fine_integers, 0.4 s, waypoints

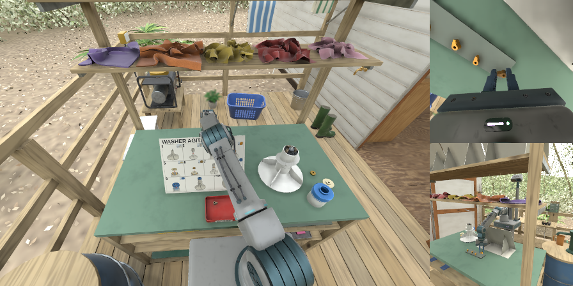R 746 140 56, 1 1 -100, -67 74 0, 21. Base. Camera 4 146 825, 70 -4 -71, -6 -100 0
74649,14038,5588,-11205,29226,114,2055,0,0,0

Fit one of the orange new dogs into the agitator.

74571,-1247,10388,-7051,30576,41,0,-3,-1,-3
